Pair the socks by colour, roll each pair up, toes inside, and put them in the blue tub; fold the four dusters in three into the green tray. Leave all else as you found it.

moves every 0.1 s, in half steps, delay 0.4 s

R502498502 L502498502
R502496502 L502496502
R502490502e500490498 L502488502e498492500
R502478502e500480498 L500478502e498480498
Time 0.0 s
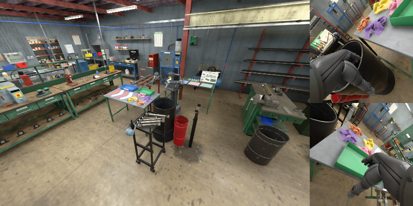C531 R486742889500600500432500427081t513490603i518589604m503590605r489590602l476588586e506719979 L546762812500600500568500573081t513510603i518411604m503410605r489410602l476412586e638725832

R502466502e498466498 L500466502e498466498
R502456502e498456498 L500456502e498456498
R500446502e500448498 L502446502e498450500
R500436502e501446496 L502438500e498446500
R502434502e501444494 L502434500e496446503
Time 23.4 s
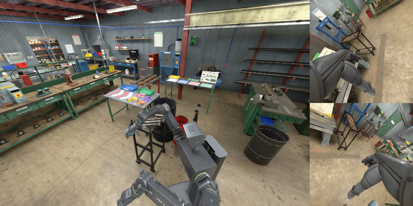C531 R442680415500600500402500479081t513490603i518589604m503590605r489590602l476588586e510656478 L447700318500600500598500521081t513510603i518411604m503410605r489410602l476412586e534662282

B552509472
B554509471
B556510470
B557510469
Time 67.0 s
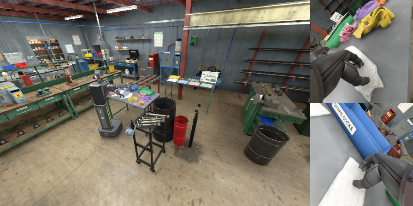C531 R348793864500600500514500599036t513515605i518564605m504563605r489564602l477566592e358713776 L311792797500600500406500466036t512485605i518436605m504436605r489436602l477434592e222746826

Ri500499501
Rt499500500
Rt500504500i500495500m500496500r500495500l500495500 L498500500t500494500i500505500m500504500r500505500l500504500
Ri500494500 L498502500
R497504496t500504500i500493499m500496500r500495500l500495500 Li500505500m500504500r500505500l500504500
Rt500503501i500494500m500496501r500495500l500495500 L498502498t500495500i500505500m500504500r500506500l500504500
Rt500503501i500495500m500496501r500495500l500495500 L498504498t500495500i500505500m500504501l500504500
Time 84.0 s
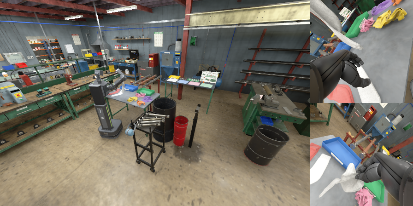C531 R316693841500600500539500592000t513531605i518543606m504543606r489538603l477540592e347666757 L268761819500600500409500458045t512489604i517432606m503432606r489432602l477431592e183706849

hold
hold
hold
R500510500502498500500
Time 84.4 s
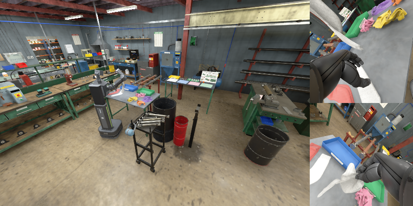C531 R316693841500600500539500592000t513531605i518543606m504543606r489538603l477540592e347666757 L268761819500600500409500458045t512489604i517432606m503432606r489432602l477431592e183706849

R504520501504494497500e515524503
R507530503506492497500e524538508
R507532505506492497500e528546509
R503532506506494497500e525542514
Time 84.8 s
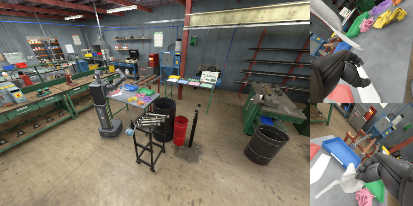C531 R316693841500600500539500592000t513531605i518543606m504543606r489538603l477540592e347666757 L268761819500600500409500458045t512489604i517432606m503432606r489432602l477431592e183706849

R500534508504496497500e519538517
R494534511e514528520
R488534514
R481532518
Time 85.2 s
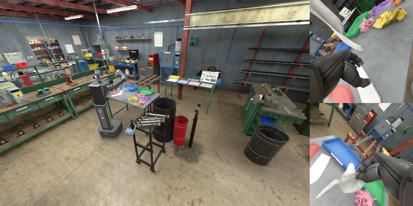C531 R317697842501600503536497593000t513531605i518543606m504543606r489538603l477540592e350671758 L268761819500600500409500458045t512489604i517432606m503432606r489432602l477431592e183706849

R473532521
R466534525
R463536529
R461536532
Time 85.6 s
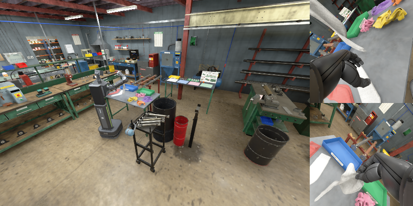C531 R317703845502600504534495594000t513531605i518543606m504543606r489538603l477540592e353677761 L268761819500600500409500458045t512489604i517432606m503432606r489432602l477431592e183706849

R461536532
R463538531
R465540531500498502500
R467540531e479490543
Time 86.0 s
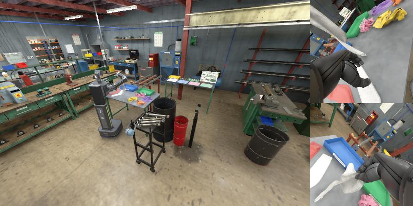C531 R312709849502600504534495594000t513531605i518543606m504543606r489538603l477540592e351674766 L268761819500600500409500458045t512489604i517432606m503432606r489432602l477431592e183706849

R469542530500496502500e479490541
R471542530498496500500
R473544531498494500500
R473544531498494500500
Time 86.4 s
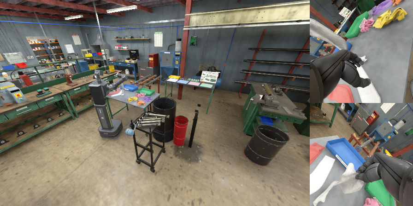C531 R306716855502600504534496594000t513531605i518543606m504543606r489538603l477540592e348672774 L268761819500600500409500458045t512489604i517432606m503432606r489432602l477431592e183706849

R473546531498496502500e487516549
R475544531498496502500e489526551
R476544533498496502500e489526549
R480544532498496500500
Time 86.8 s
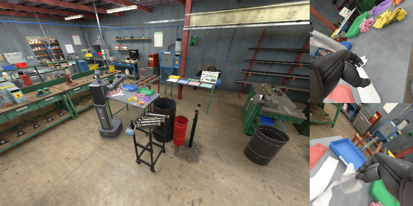C531 R301724861502600503532497595000t513531605i518543606m504543606r489538603l477540592e344670781 L268761819500600500409500458045t512489604i517432606m503432606r489432602l477431592e183706849

R482544532498496500500
R484544532498494500500
R483544530
R487542529500494500500e491530536
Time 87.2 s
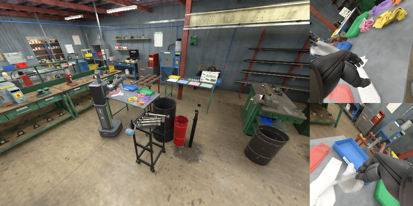C531 R297733867500600501529499596000t513531605i518543606m504543606r489538603l477540592e341674791 L268761819500600500409500458045t512489604i517432606m503432606r489432602l477431592e183706849

R487540531502494500500e496538533
R491538530502494500500
R491538530502494500500
R493536530500494500500
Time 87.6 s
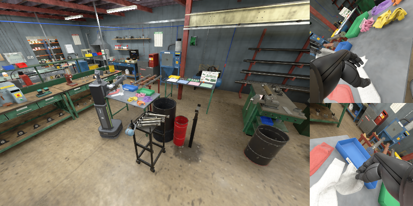C531 R295740872500600499527501596000t513531605i518543606m504543606r489538603l477540592e339677796 L268761819500600500409500458045t512489604i517432606m503432606r489432602l477431592e183706849

R493536528500494500500
R495534527
R495532525502496500500
R497530525502496502500
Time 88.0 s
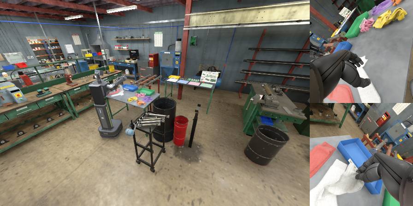C531 R293747878500600499523500597000t513531605i518543606m504543606r489538603l477540592e338682802 L268761819500600500409500458045t512489604i517432606m503432606r489432602l477431592e183706849

R498528523502496502500
R500528522502496500500
R500524520502496500500
R498516513
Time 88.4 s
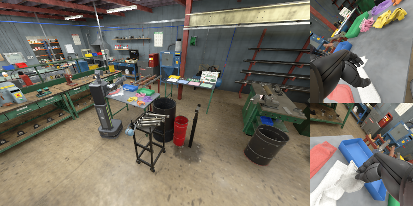C531 R292753883501600499520501598000t513531605i518543606m504543606r489538603l477540592e336686806 L268761819500600500409500458045t512489604i517432606m503432606r489432602l477431592e183706849

R497506505500498500500
hold
hold
hold
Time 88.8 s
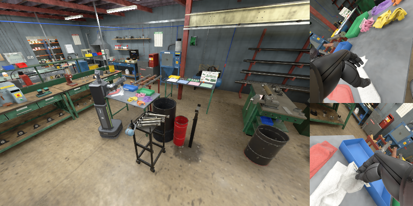C531 R292758887500600500518500598000t513531605i518543606m504543606r489538603l477540592e334689809 L268761819500600500409500458045t512489604i517432606m503432606r489432602l477431592e183706849

L515502514500492500500t500497500i500502499m500501499r500502500l500501500
L532506531500486500500t501492499i500505499m500503499
L549510544500478500500t500497500i500501500m500501500
L556516550502476500500t500501500m500501500
L561522554502472500500
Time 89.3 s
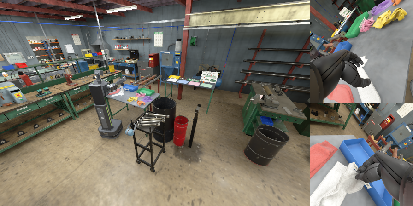C531 R292759888500600500517500599000t513531605i518543606m504543606r489538603l477540592e334690810 L268761819500600500409500458045t512489604i517432606m503432606r489432602l477431592e183706849

L561530556502470498500m500501500
L561536554502468498500
L561542554502466498500
L556548550502466498500e559554481
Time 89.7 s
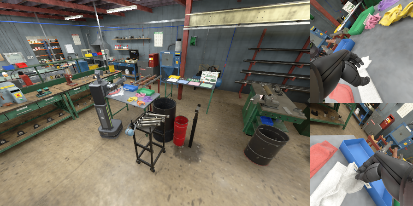C531 R292759888500600500517500599000t513531605i518543606m504543606r489538603l477540592e334690810 L275762825499600499414499448039t513485604i517435605m503434605r489433602l477432592e189708849

L552552547502466500500e557564477
L544556541502468500500e546574475
L539558535502472498500e545574471
R498498498 L534562528504476497500
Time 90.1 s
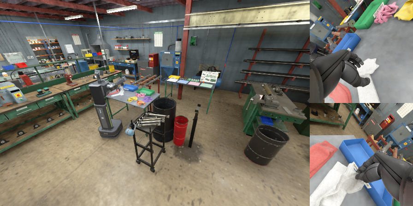C531 R292759888500600500517500599000t513531605i518543606m504543606r489538603l477540592e334690810 L286768835499600499425499434040t512487604i517434606m503434605r489434602l477432592e199713847

L527566523504478497500e533558471
L522566518502482500500e529562468
L517558515502484500500
L510538508
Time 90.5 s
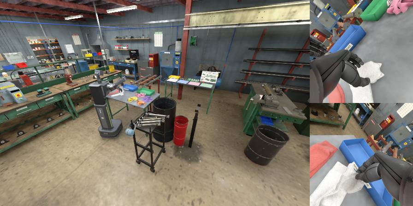C531 R292759888500600500517500599000t513531605i518543606m504543606r489538603l477540592e334690810 L296779843499600499440499420040t512487604i517434606m503435605r489434602l477432592e209727842

L503520504
hold
hold
hold
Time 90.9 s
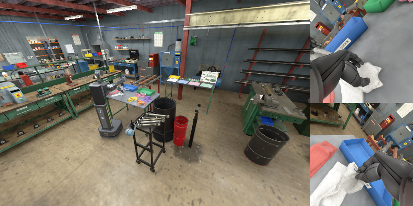C531 R292759888500600500517500599000t513531605i518543606m504543606r489538603l477540592e334690810 L300789847499600500449499414040t512487604i517434606m503435605r489434602l477432592e213734838

hold
L498500498
L498502498
L498504498
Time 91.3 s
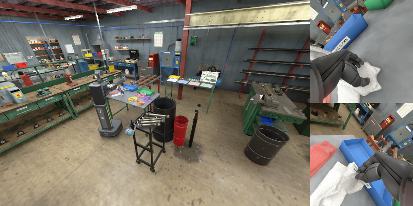C531 R292759888500600500517500599000t513531605i518543606m504543606r489538603l477540592e334690810 L300792847499600500450500413040t512487604i517434606m503435605r489434602l477432592e214736837

L498504498
L498504498
L498504498
L498504498
L498506498
hold
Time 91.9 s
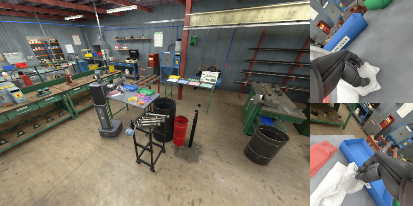C531 R292759888500600500517500599000t513531605i518543606m504543606r489538603l477540592e334690810 L300792847499600500450500413040t512487604i517434606m503435605r489434602l477432592e214736837

L498504498
hold
Lt501500501
Lm500499501
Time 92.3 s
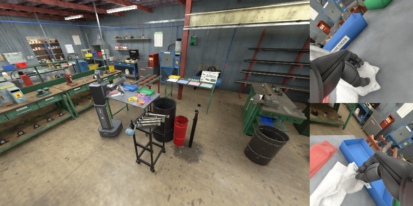C531 R292759888500600500517500599000t513531605i518543606m504543606r489538603l477540592e334690810 L300793847500600501450500413040t512487604i517434606m503435605r489434602l477432592e214737837

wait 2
Li501501499
L498504498t500495500i500506500m500505500r500505500l500503500
Li500505500
Li500504500m500505500r500506500
Lt501494500i500505500m500505500r500506500l500503500
L498502500i500505500m500505500r500506500
Lt501494499i500505500m500505500r500506500l500503500
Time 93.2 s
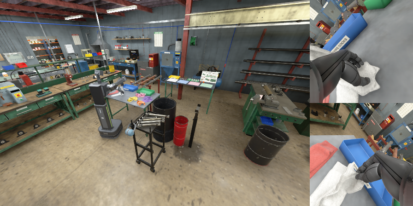C531 R292759888500600500517500599000t513531605i518543606m504543606r489538603l477540592e334690810 L300793847499600500450500413038t512486605i518436605m503435605r489435602l477432592e214737837

L498504500t500494499i500505500m500505500r500506500l500503500
Lt500494500i500505500m500505500r500506500l500503500
Li500505500m500505500r500506500l500504500
Lt500496500i500505500m500505500r500506499l500504500
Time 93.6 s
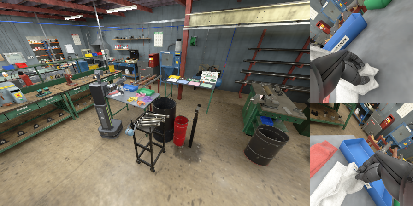C531 R292759888500600500517500599000t513531605i518543606m504543606r489538603l477540592e334690810 L300793847499600500450500413028t512482605i518442605m503442605r489442603l477436592e214737837

Lt500494500i500505500m500505500r500506499l500504500
Li500506500m500505500r500506500l500505500
Lt501494500i500506500m500505500r500505500l500506500
Lt501493500i500506500m500505500r500505500l500506500
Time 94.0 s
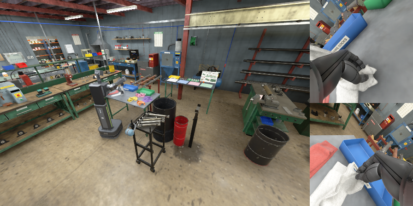C531 R292759888500600500517500599000t513531605i518543606m504543606r489538603l477540592e334690810 L300793847499600500450500413017t512477605i518448605m503448605r489450603l477440592e214737836

Lt501492500i500507499m500505500r500505500l500506500
L498502500t501497499i500507498m500506500l500506499
Lm500506500l500506499
Lt501489497m500502498l501508500
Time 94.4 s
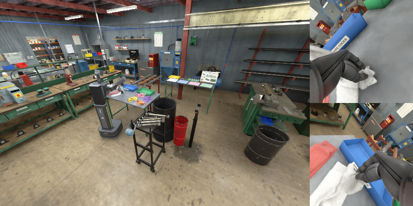C531 R292759888500600500517500599000t513531605i518543606m504543606r489538603l477540592e334690810 L300793847499600500450500413008t512474605i518454606m503453605r489457602l477447592e214737837

Lt502481495i499507498m501502498
Lt502475492i498510496m501503497
Lt503476491
L498504498
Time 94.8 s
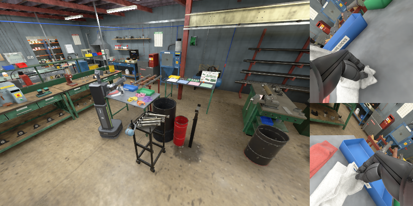C531 R292759888500600500517500599000t513531605i518543606m504543606r489538603l477540592e334690810 L300793847499600500450500413002t512473606i518459605m503459606r489461603l476454592e214737837

Lt503477491
hold
hold
hold
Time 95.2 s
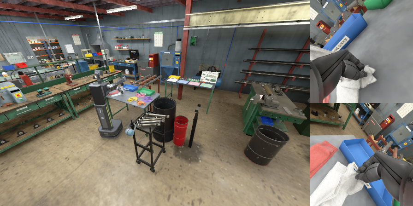C531 R292759888500600500517500599000t513531605i518543606m504543606r489538603l477540592e334690810 L300793847499600500450500413000t512470605i517457606m503458605r489461602l477460592e214737837

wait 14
R502496498 L495488497500504498500
R504492497 L493470495500508498500
R506488497 L493454493500510498500i500513495
R505486495500498500500 L492446489500512500500
R507488495 L491444485500514500500
R509490494 L491442483500518500500m500506497
R509494496500498500500 L488444482500524500500
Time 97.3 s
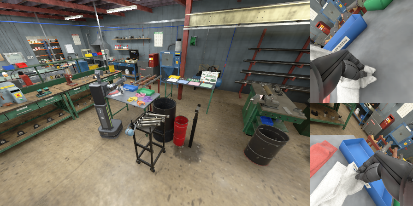C531 R293759888500600500517500599000t513531605i518543606m504543606r489538603l477540592e334690809 L300791847500600500449500414000t512469605i517457606m503458605r489461603l477460592e213736837

R509496496 L484444481500530500500e471466522
R511498494e505496493 L478446478498536500500
R515498493 L473444475498542500500
R517498491502498500500 L467444474498546500500e450452526
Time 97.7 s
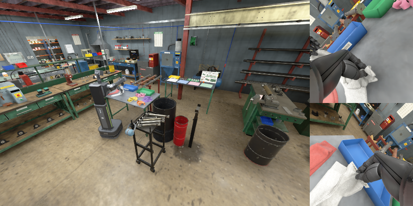C531 R294757888500600500516500599000t513531605i518543606m504543606r489538603l477540592e336689808 L299782845500600500442500419000t513469605i523459605m503458605r489461602l477460592e210732840

R517498493 L462448472500548500500
R515498493 L458454471500548500500
R515498493 L456462470498548500500
R513500493 L456472470498548500500
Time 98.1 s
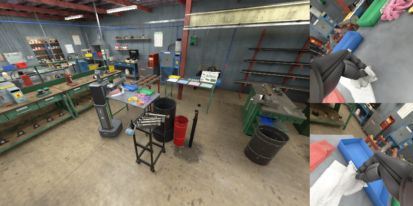C531 R297757887500600500515500599000t513531605i518543606m504543606r489538603l477540592e337689806 L296772842500600500427500432000t513469605i523459605m503458605r489461602l477460592e204726844

R513500493500498498500 L458482469498550500500t501477491
R511500494 L460488469500548500500
R509502494 L460492471500548500500
R507504495500500500500 L460494471500546500500
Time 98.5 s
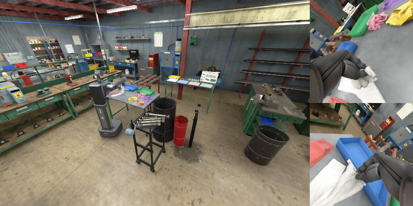C531 R300757886500600500515500599000t513531605i518543606m504543606r489538603l477540592e339689804 L289764836500600500409500458000t513469605i523459605m503459605r489461602l477460592e193719848

R507506495 L460496473498544500500
R505508495e508518499 L462498472498542500500e468492502
R505508495e510524498 L465498474498538500500
R503508495 L467498474500536500500
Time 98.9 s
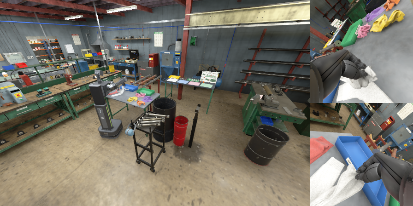C531 R302757886500600500514500599000t513531605i518543606m504543606r489538603l477540592e340690803 L283762832500600500402501482000t513468605i523459605m503458605r489461602l477460592e187718849

R504508497 L469498473500534502500
R502508498 L469498477500532500500
R502506498 L472498479498528500500
L481500485498518500500
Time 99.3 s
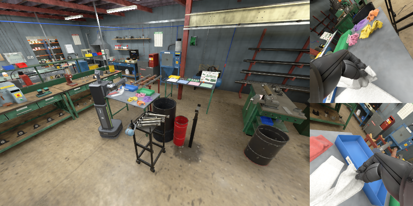C531 R304759885500600500514500599000t513531605i518543606m504543606r489538603l477540592e342693802 L276761827501600500401501510000t513468605i523459605m503458605r489461602l477460592e180717849

hold
hold
hold
R498500498
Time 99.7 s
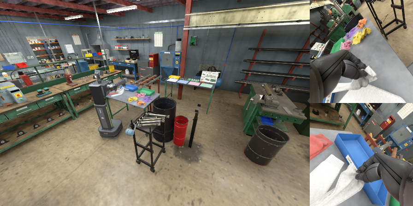C531 R304760885500600500514500599000t513531605i518543606m504543606r489538603l477540592e342693802 L271761824501600500404500527000t513468605i523459605m503459605r489461602l477460592e177718849

L498498498
R505502493 L505500495
R514504485 L517504493
R522510478 L528508489
R528516474 L532514488502502500500
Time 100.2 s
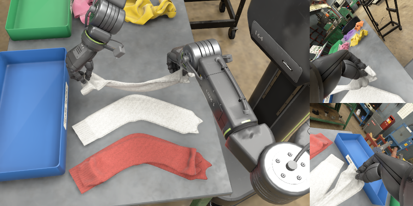C558 R460669370500600500413500451000t513531605i518543606m504543606r489538603l477540592e503602451 L530669381501600500534500406000t513468605i523459605m503459605r489461602l477460592e566626290

R504522536 L492518530
R504526529 L493522523
R505530516 L497528514
R504536506 L499536506500500500500
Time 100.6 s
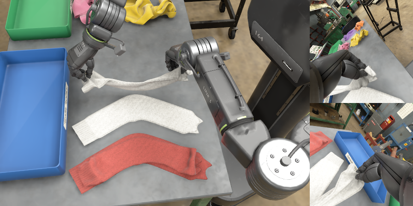C558 R460670374500600500413500451000t513531605i518543606m504543606r489538603l477540592e504602453 L529670384501600500534500406000t513468605i523459605m503459605r489461602l477460592e564626292

R504540496 L502540496
R504540488 L504540488
R505534476e487512467 L505534476
R507528463e486510457 L508528462
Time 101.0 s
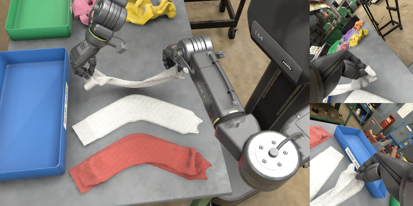C558 R460675378500600500413500451000t513531605i518543606m504543606r489538603l477540592e504605457 L527674388500600500533500406000t513468605i523459605m503459605r489461602l477460592e561628296

R511522452500500500500e486506448 L511524452
R512522445 L512524445
R510522445 L512522445
R506522447 L511522447
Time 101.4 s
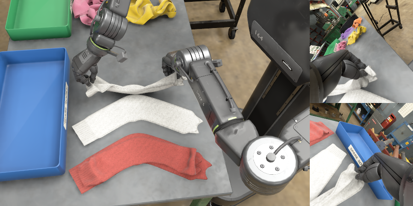C558 R460682376500600500413500451000t513531605i518543606m504543606r489538603l477540592e503608455 L527681385500600500533500406000t513468605i523459605m503459605r489461602l477460592e562632296

R504522451 L513524451e532502467
R502522452 L516526454
R500524455 L517526457
R501524458 L516524459
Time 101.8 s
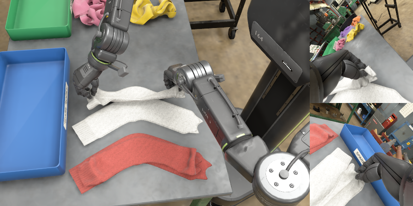C558 R462686367500600500413500451000t513531605i518543606m504543606r489538603l477540592e501609446 L529685376500600500533500406000t513468605i523459605m503459605r489461602l477460592e568635289

R504526462 L512526463
R504526464 L508526466
R506526470 L506528470
R507526472 L503526472
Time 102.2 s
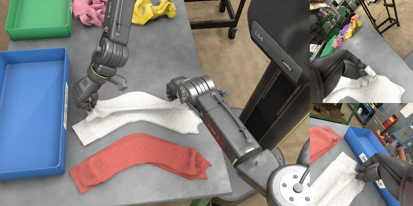C558 R461690359500600501413501451000t513531605i518543606m504543606r489538603l477540592e499612438 L531690368500600500533500406000t513468605i523459605m503458605r489461602l477460592e574635283

R509526478 L501526476
R511524479e502514470 L500524478
R507518486 L502520483
hold
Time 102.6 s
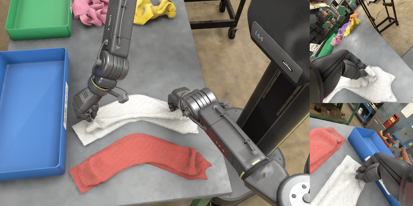C558 R462695353500600500413500451000t513531605i518543606m504543606r489538603l477540592e499616431 L532695362500600500533500406000t513468605i523459605m503458605r489461602l477460592e578637280

hold
R502500501
hold
hold
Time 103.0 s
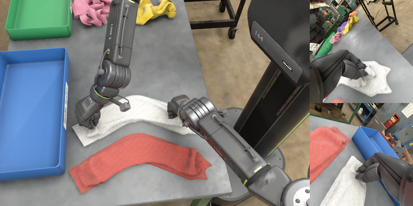C558 R463699349500600500413500451000t513531605i518543606m504543606r489538603l477540592e499619426 L532699359500600500533500406000t513468605i523459605m503458605r489461602l477460592e581639279

hold
R500502500t504535482i497481491m500490495r500501500 Lt501478492i494510496m501505498l499499500
R498504499t502522490i499492497m499499498r500506500l498507501 L504500500t500489496i495503499m501497500r499493501l499495501
R496504498t500498498i500510500m498509499r499519501l498516502 L507500499t500508499i496487501m500484501r498479501l497481502
R497502496t500483499i500522500m499520501r500524500l500525500 L507500499t500520499i497477500m500475501r498472501l499475500
R497500496t500478500i499522499m500517500r500521500 L507500499t501524499i498478499m500479499r501482500l501477498
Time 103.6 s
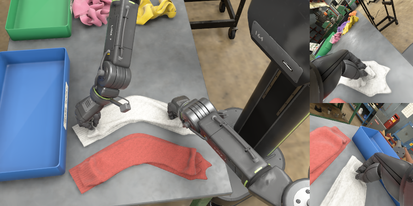C558 R463699349500600500413500451000t513531605i518543606m504543606r489538603l477540592e499619426 L532699359500600500533500406000t513468605i523459605m503458605r489461602l477460592e581639279

R497498496i499518498m500514499r501510499 L507500499t500516500i499484499r502493498
R496498498t500493500i499510498m500507499r501505499l501505499 L507500499t500506500i499494499r502496498l502494499
R496498498i500502500 L507500499r501496499l501498500
R496498498i500498501m500501501 L507498499
